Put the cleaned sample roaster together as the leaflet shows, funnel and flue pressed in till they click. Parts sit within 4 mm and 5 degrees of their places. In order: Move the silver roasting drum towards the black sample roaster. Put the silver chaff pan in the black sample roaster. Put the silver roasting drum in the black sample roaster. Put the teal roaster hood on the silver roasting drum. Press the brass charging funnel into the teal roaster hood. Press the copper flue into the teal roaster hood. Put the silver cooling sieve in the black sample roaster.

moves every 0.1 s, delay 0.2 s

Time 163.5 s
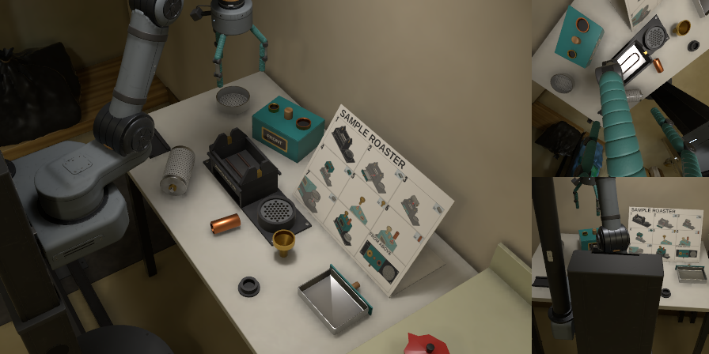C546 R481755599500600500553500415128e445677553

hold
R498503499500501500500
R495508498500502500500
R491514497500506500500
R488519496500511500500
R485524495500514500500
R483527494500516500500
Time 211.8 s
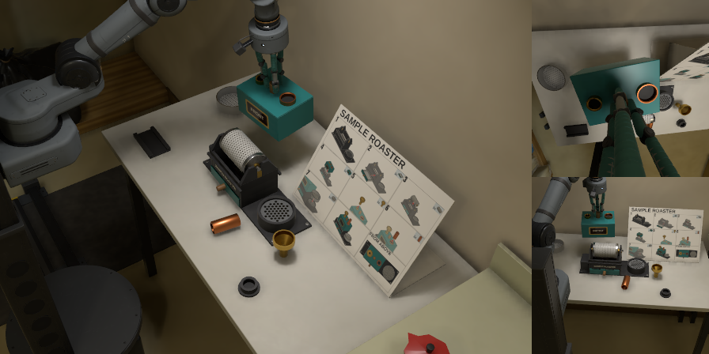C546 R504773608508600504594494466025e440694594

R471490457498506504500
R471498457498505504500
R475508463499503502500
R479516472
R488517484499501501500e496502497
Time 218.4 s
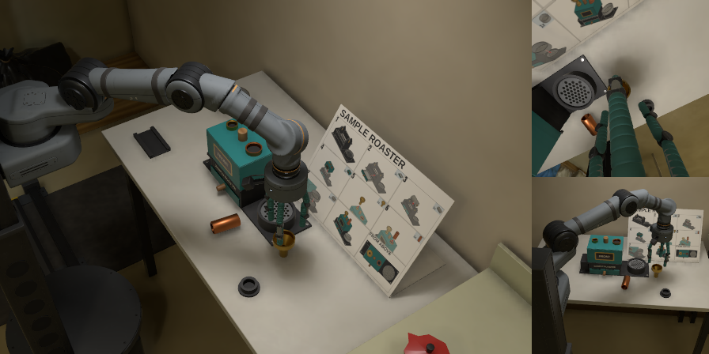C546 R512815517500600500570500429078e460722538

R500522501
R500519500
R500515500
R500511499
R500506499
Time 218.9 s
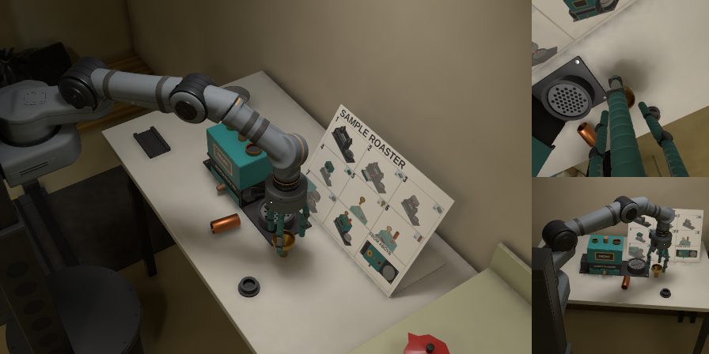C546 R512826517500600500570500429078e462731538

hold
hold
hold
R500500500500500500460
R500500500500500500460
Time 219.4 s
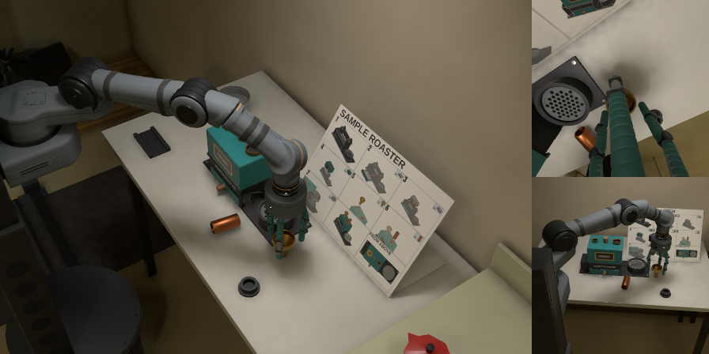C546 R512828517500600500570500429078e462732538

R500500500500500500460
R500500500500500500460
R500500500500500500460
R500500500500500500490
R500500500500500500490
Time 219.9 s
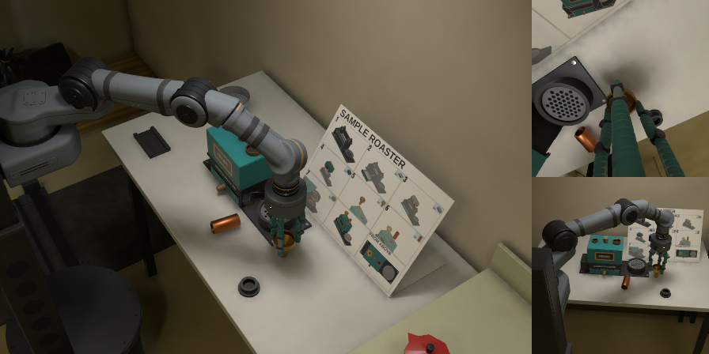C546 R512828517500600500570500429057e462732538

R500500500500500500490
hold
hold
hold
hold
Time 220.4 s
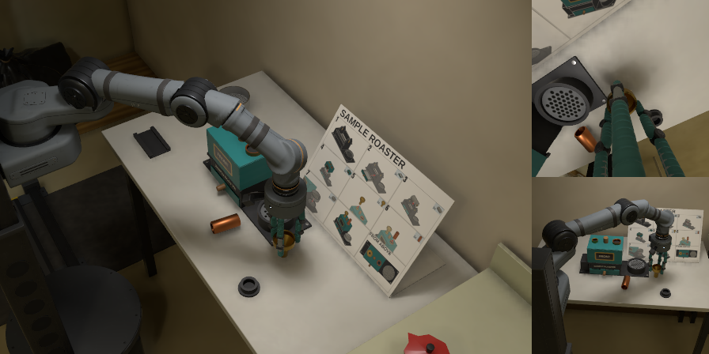C546 R512828517500600500570500429055e462732538

R501494500
R500486501
R499473503
R497462506
R494455513
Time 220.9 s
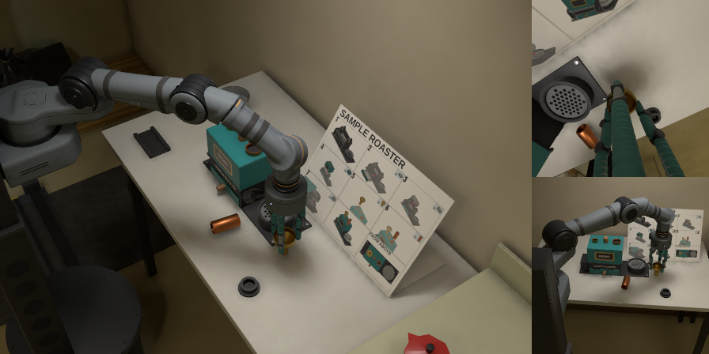C546 R512824517500600500570500429055e461730538

R490454519
R488456526
R486459531
R484463534500502502500
R482466537500505502500
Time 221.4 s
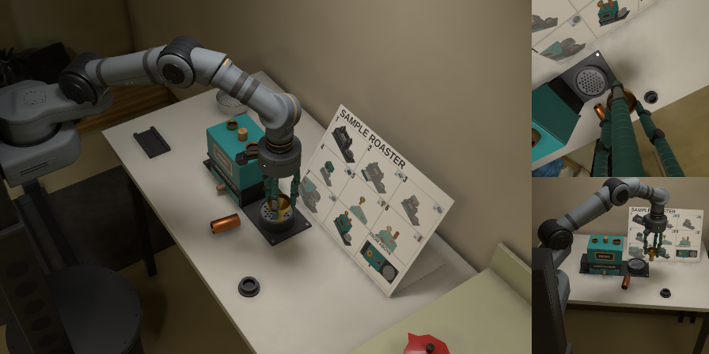C546 R508800527501600500570499429055e456711546

R482468539500508501500e480476531
R481470540500509501500
R480473542500509501500
R480476543500510501500
R479478544500510501500
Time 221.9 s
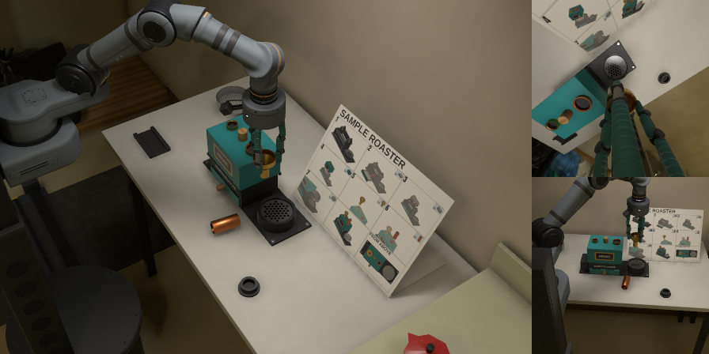C546 R499782547501600500561499421055e445695562

R479480545500510501500
R479482545500510501500
R479486546500509501500
R478492547501509501500
R478499546501509501500
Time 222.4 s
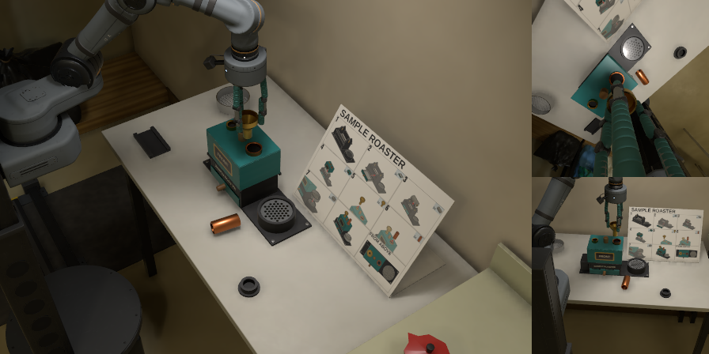C546 R487770575500600499544499410055e429683581

R481511539500506501500
R486521530
R493521517
R498515507
R499508501
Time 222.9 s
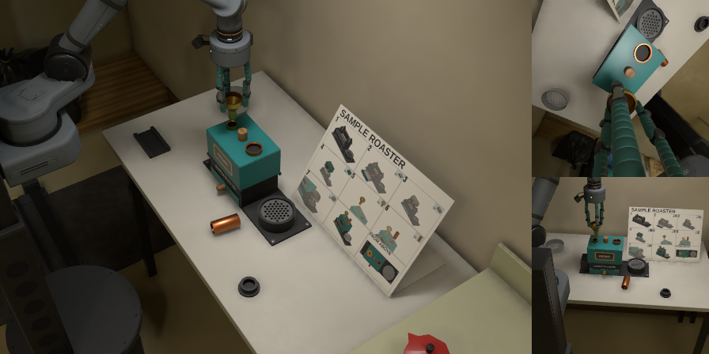C546 R478776593499600499536500407055e423683591

hold
hold
R500499500500501500500
hold
hold
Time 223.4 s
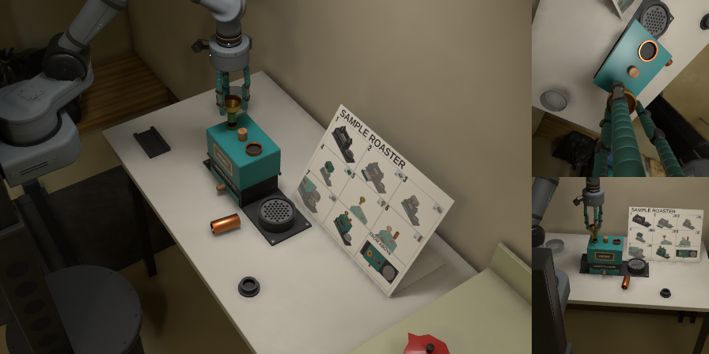C546 R478779594499600500536500407055e424684592

R500504500500500499500
R500508500
R500509499
R500509499e501505501
R500509500e500506502
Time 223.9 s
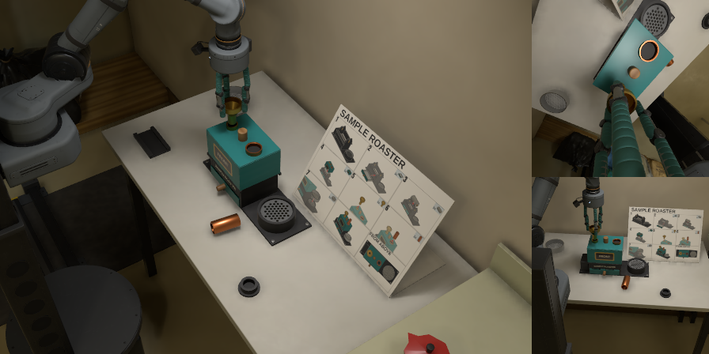C546 R478781594500600500535500406055e424684592

R499508500
R500508500
R500508500
R500510500
R500513500
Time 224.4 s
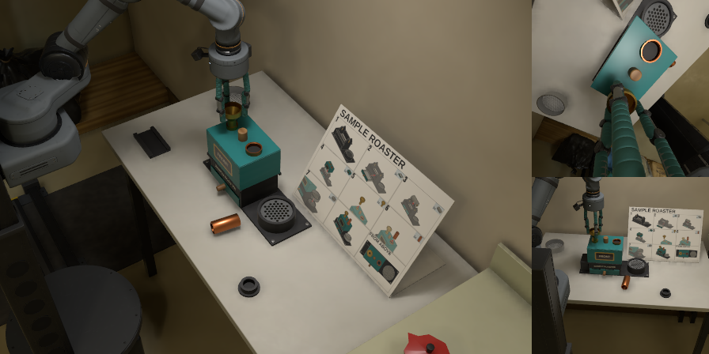C546 R478784594501600500535499406055e424686593

R500515500
R500516500
R500516500
hold
hold
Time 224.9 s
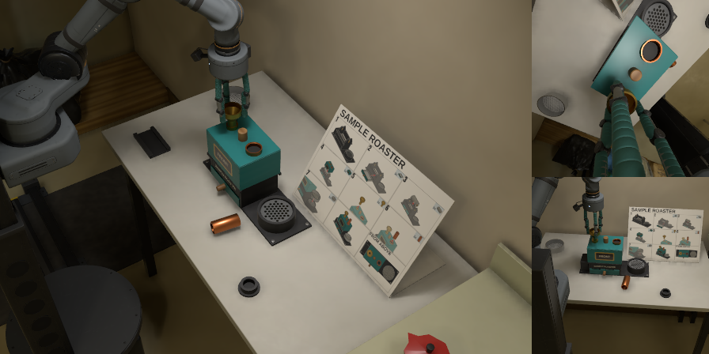C546 R478785594502600500534499406055e425686593

hold
R500508500
R500502500
R500501500
R500501499501499501500
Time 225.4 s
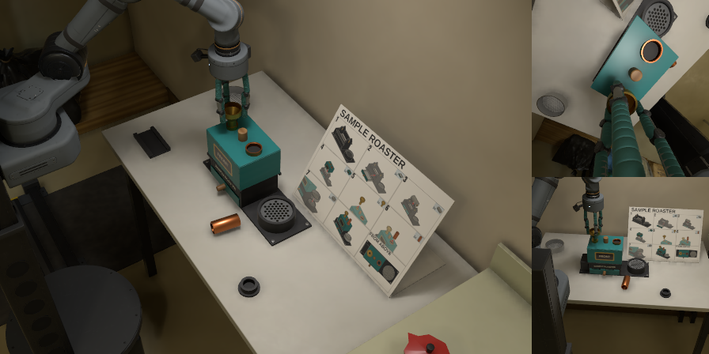C546 R478785594501600499535499406055e424686593

R500501499
hold
R501501500501500501517
hold
hold
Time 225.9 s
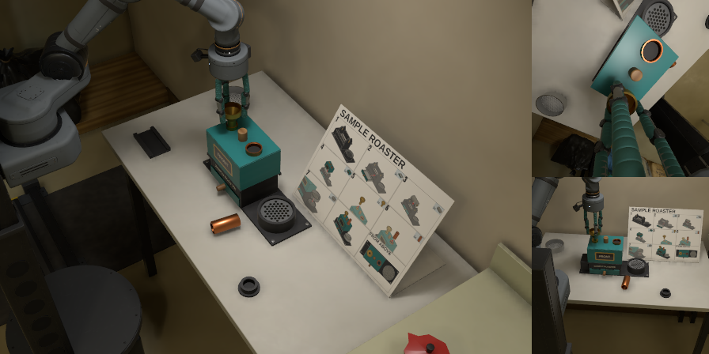C546 R478785594501600499535499406055e424686593

hold
hold
hold
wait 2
R499494500
R499486499500500499500
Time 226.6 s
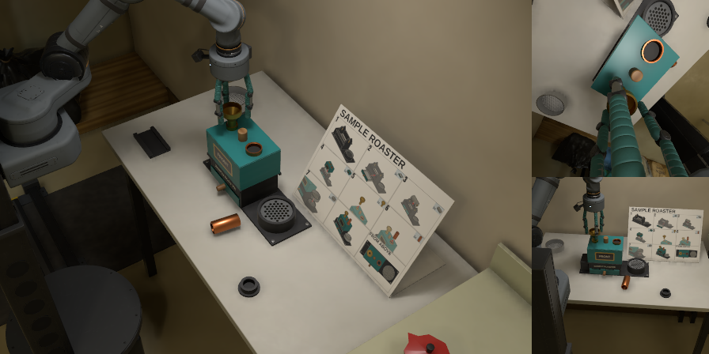C546 R478786594500600500535500406072e425686593

R498476494499501499500
R497470485499502499497
R495476469500504499500
R493488454501507499496
R492497447502509499500
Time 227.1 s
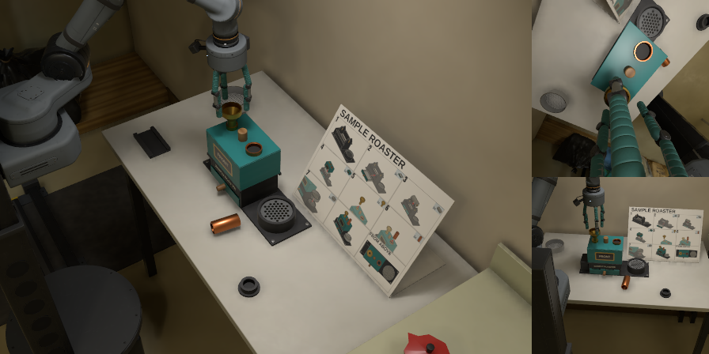C546 R477776591502600499534499406070e420682591

R492504447502509499500
R492515451501509500497
R493525455500509500494
R494535462501509499500
R495541467501509498500
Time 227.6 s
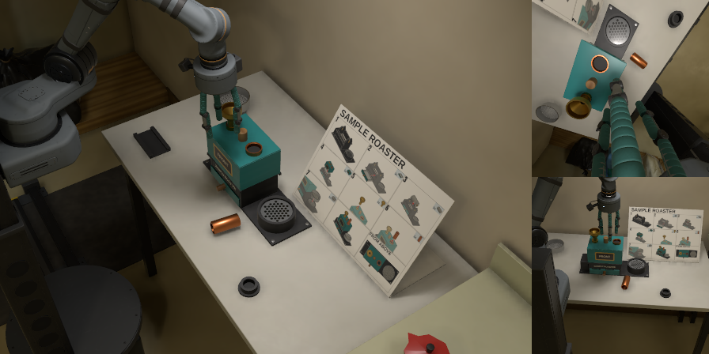C546 R472776564504600502519501402063e417679578

R495545472501509499500
R496547476500508499500e514522481
R497549479500508498500e514527481
R497549481501509498500
R498546483501508498500
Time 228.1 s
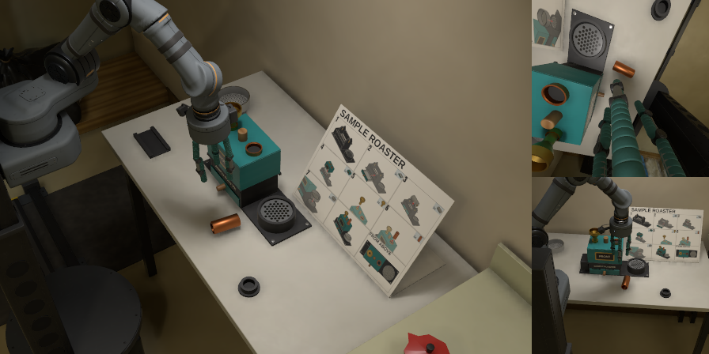C546 R469801545507600503501503400060e426690563

R499541486500507498500
R499530491500505499500
R499517495500503499500
R500507497
R500502499
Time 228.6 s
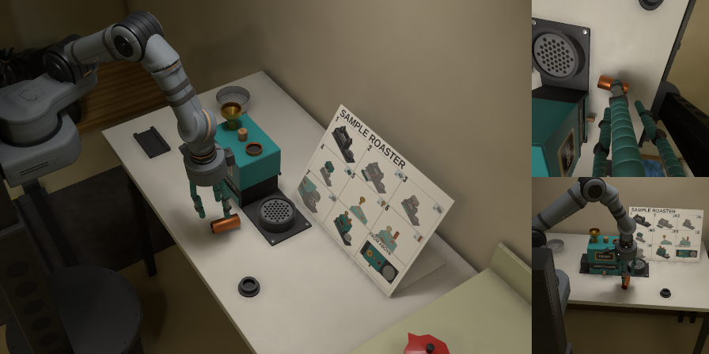C546 R468822537509600504488505401060e432702554

hold
hold
hold
R501506502
R501514503500499500500
R502521503
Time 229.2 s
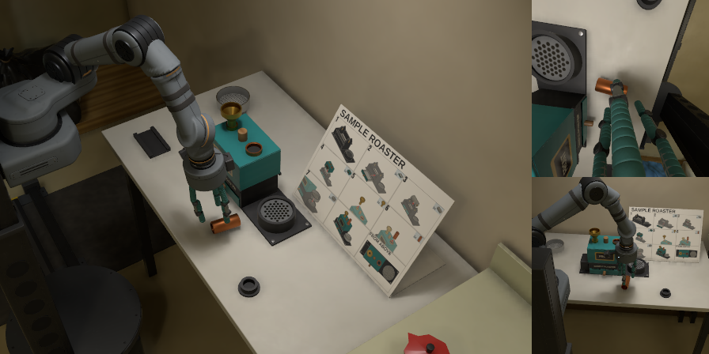C546 R468824537510599504488505401060e432703554

R503524502
R502521501
R501514500500500500500
R501509500
R500507500
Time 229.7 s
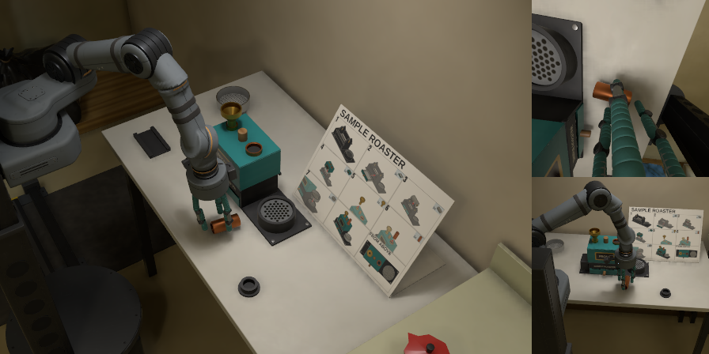C546 R469835538509599504488505401060e436711552

hold
hold
hold
R500501501500500500460
R501501501500500500460
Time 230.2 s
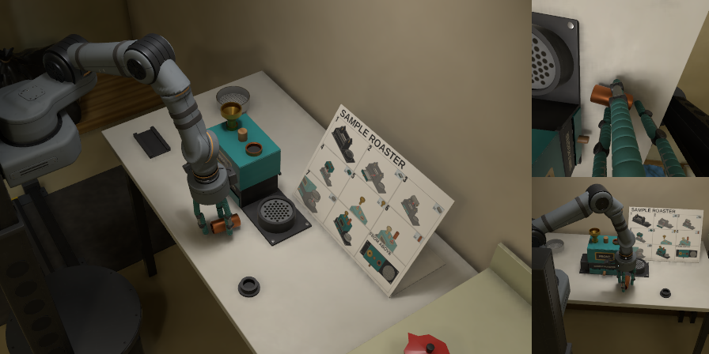C546 R469837538509599504489505401060e437713552

R501501500500500500460
R500500499500500500460
R500500500500500500460
R500500500500500500490
R500500500500500500490
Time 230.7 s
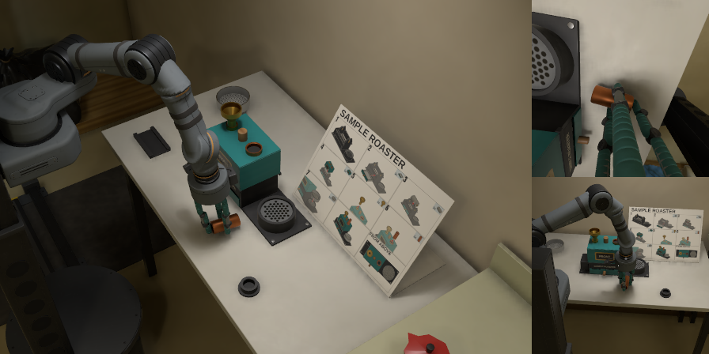C546 R469837538509599504489505401043e437713552

R500500500500500500490
hold
hold
R500493500
R500486500501501501500
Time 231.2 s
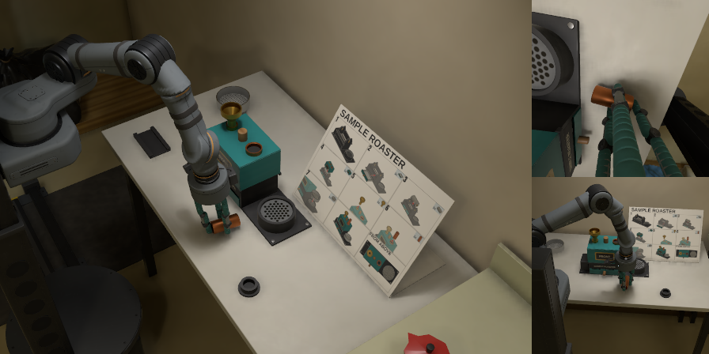C546 R469837538509599504489505401042e437713552

R499479501503504504500
R499476501505507508500
R499475501506510511500
R498475501507512512500
R498475501508512512500
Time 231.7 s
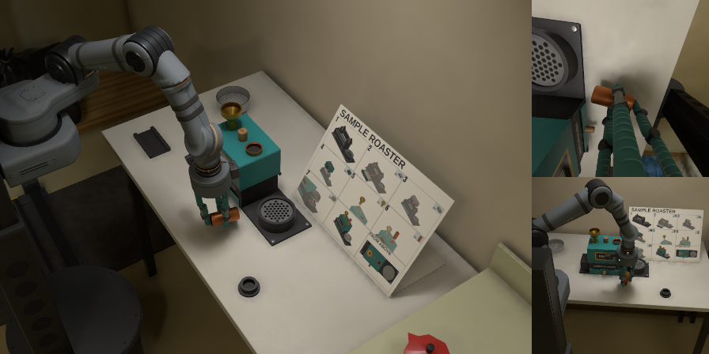C546 R469828539502600509480509402042e438706551

R498476502508512512500
R499476503508512513500
R499475503508512513500
R498475504508511512500
R497476505508512512500
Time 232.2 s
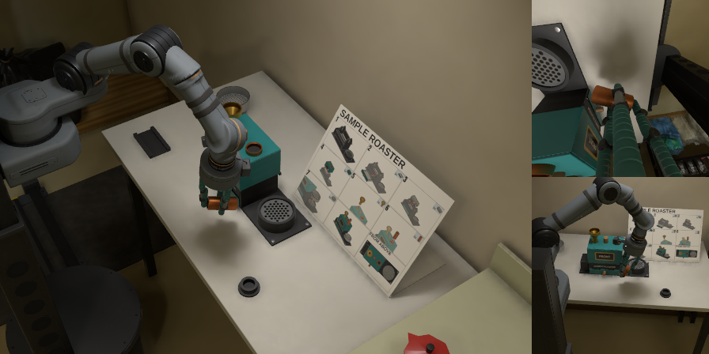C546 R468815540484596523458514410042e443704546

R498476506508512513500
R498476506508512513500
R498476507508512512500
R497476508508512512500
R497476509508512512500
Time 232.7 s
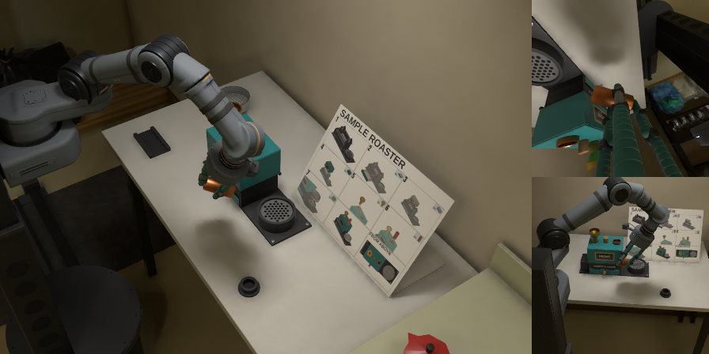C546 R467801542470586541436514425042e448705538

R498477510508512512500
R498477511508512513500
R498477512509512513500
R498478514508512512500
R498479515508511512500
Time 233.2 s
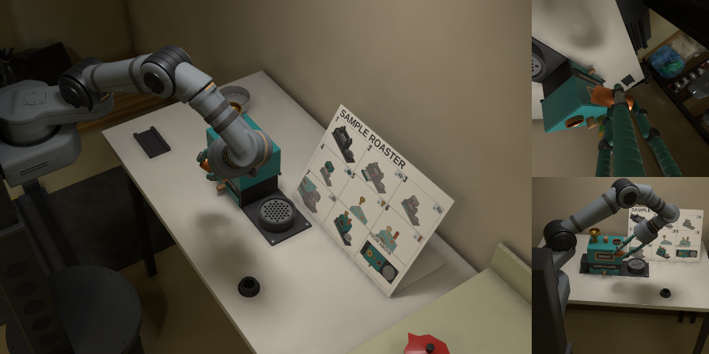C546 R466788547464571560418506443042e450706530

R499480517508511513500
R500481518508512513500
R502483519508512512500
R504485520508512512500
R507488521508512512500
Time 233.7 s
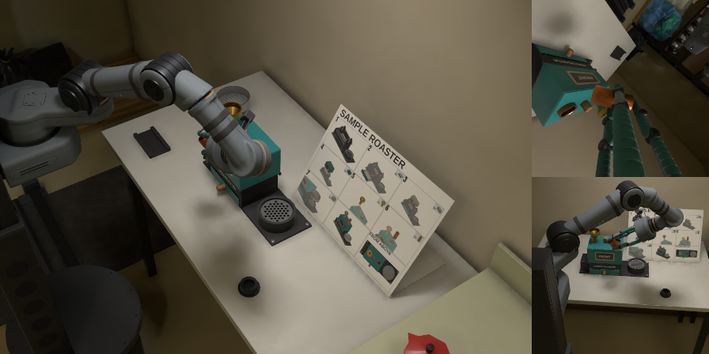C546 R465777556465552578407493463042e450707526

R511490520507512512500
R516493517507511512500
R519496514507511512500
R522499511508512512500e505522498
R524500508508513512500
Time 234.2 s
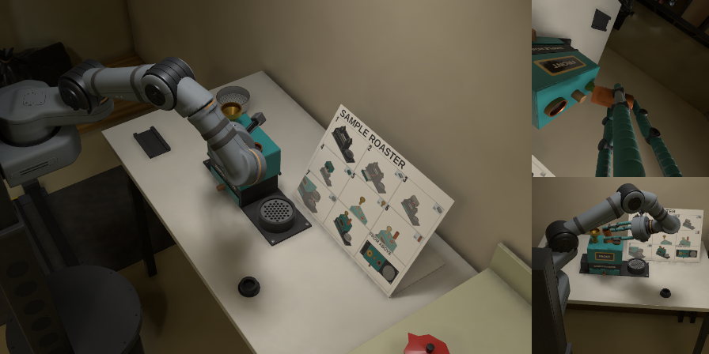C546 R470771567474532591405475482042e451711526

R524502505507513512500
R525504502506512512500
R529510499505509509500
R530515498503506505500
R522516498502504503500
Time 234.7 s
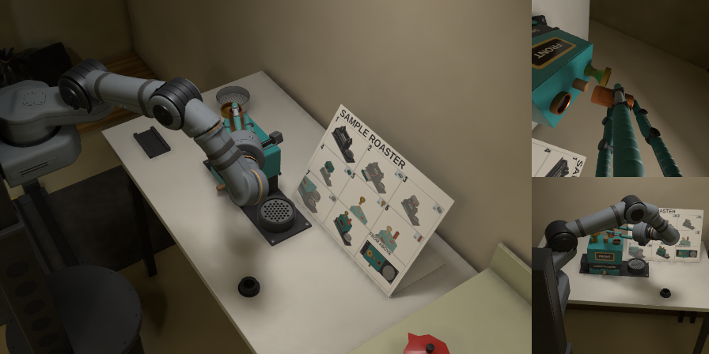C546 R484771570490514599411454498042e454723524

R511514498
R503508499
hold
R500500500
hold
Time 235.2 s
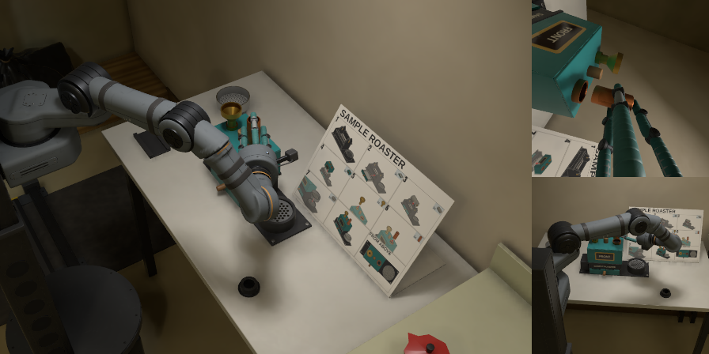C546 R493778569496510599414450501042e457736522

R500501500
R500504499
R499507497
R499509497
R500510499
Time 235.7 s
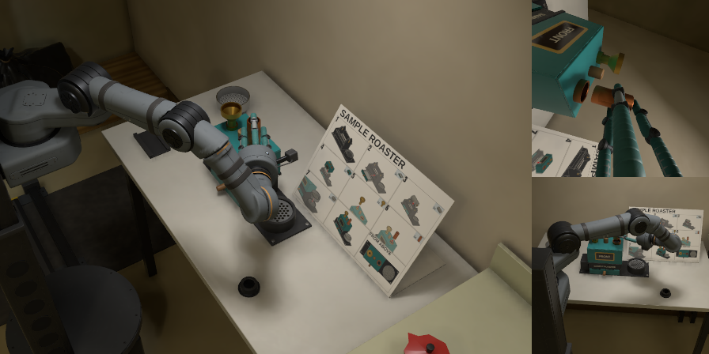C546 R493779569495510599414450501042e457737521

R500510500500500499500
R500509500
R500509500
R500509500
R500508500
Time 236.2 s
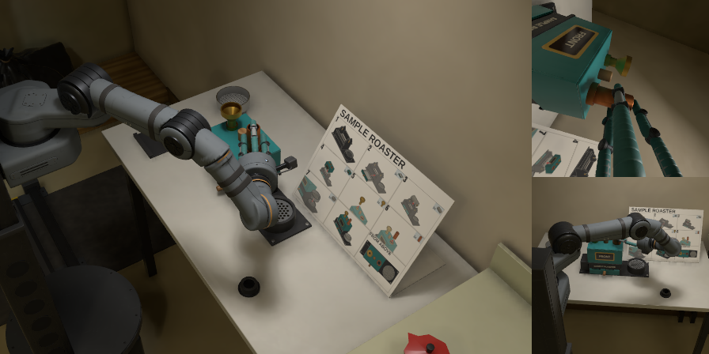C546 R493784569495510599413450501042e457741520

R500511500499500500500
R500513500
R500515501
hold
hold
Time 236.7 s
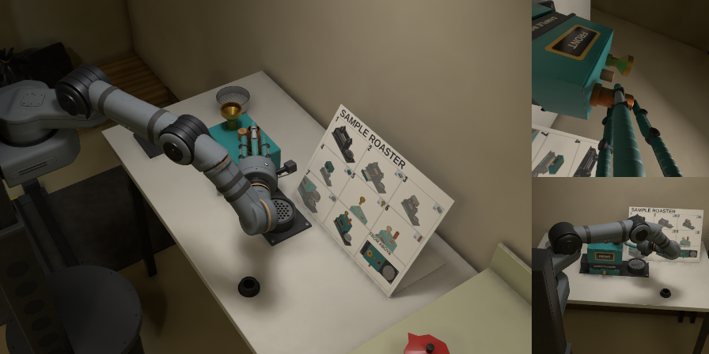C546 R493785568497507600413450500042e457745520

R500514501
hold
hold
R500508501
R500503500
R500502500
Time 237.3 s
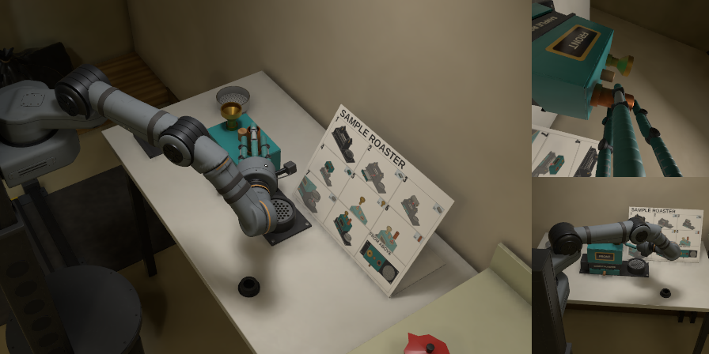C546 R493785568497506600413450500042e457745520

hold
hold
R500500500500500500500
hold
hold
hold
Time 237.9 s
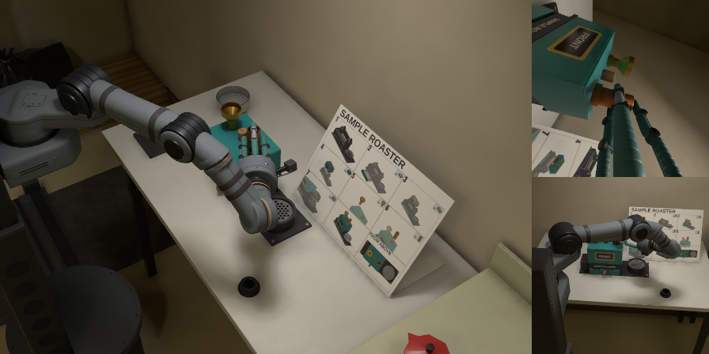C546 R493785569496509600413450501042e457742520

R500500500500500500514
hold
hold
hold
hold
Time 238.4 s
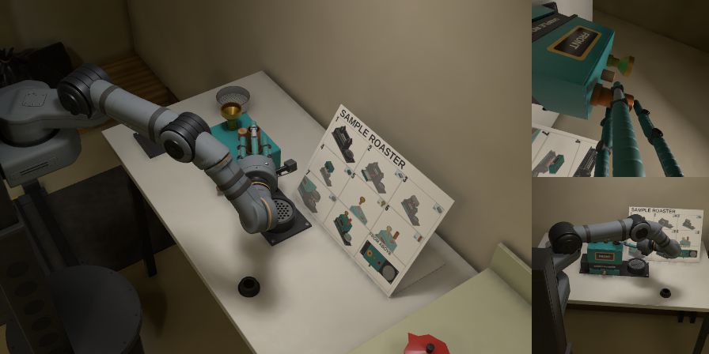C546 R493785569496509600413450501054e457742520

hold
R500495500
R500488500499500500500
R500475500
R501465503499499499508
R504463515495495496500
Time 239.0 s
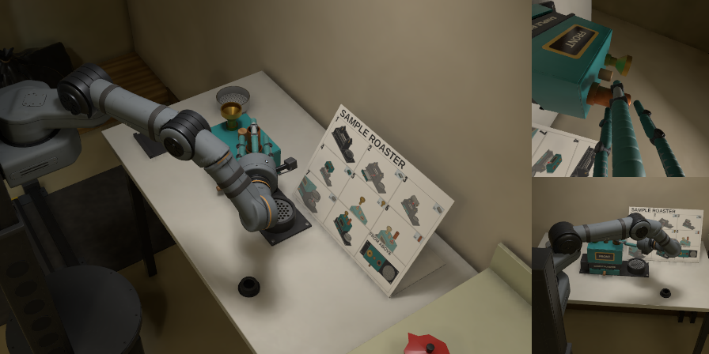C546 R493783569496510599413450501056e457740520

R507468527491492493516
R509478539489491492500
R509488543488491491511
R508494545488490491500
R506499545488491491515
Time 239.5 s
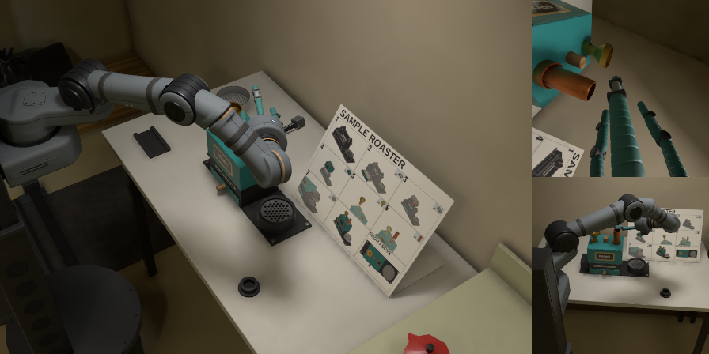C546 R497765582487525596409460498075e459721536

R504503546488491491500
R502506547488491490516
R500510546488491490500
R498513544488492491516
R496516543488492491500e494498544
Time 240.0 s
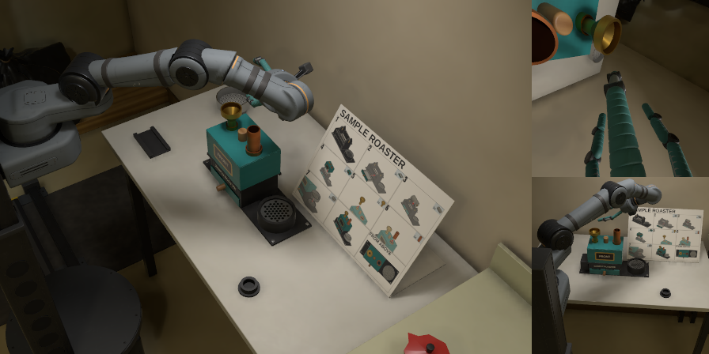C546 R499766604477548585404473490096e460717555

R494519542488491490515e492500545
R492522540487491490500
R490524539487491490513
R489526536487491490500
R488527535488491491500
